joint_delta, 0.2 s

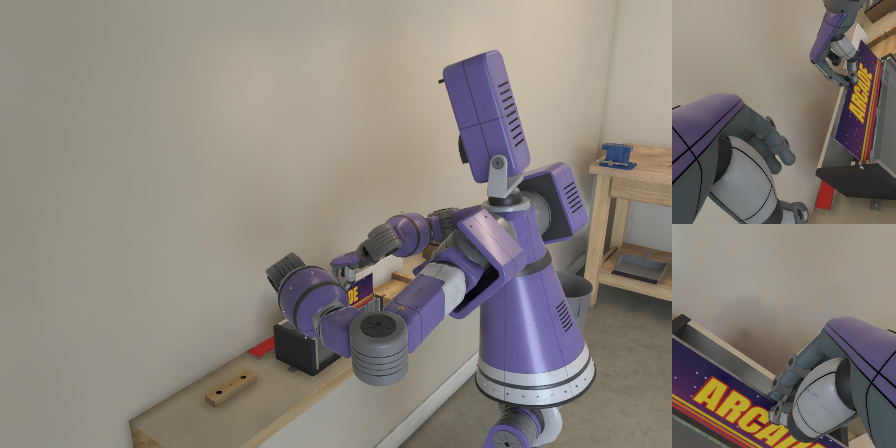R joints 74 15 -80 112 21 -100 83, 443 55 183, 16 0 -99, 99 1 16, 0, tips 15 41 123, 24 52 125, 6 52 125, -10 42 56. L joints 138 102 -126 121 109 -43 -45, 388 313 273, 36 -11 -93, -56 77 -31, 36, tips 16 -22 124, 23 -72 125, 6 -73 126, -10 -40 66. Torso joints 528. Base. Camera -498 1185 941, 60 -71 -36, -77 -64 -3

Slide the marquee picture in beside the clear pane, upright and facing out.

R494503497500493507503500t508547464i492472483m498474482r500500501 L500500500500500500500501t500500500i500500500r500500499 B500500500
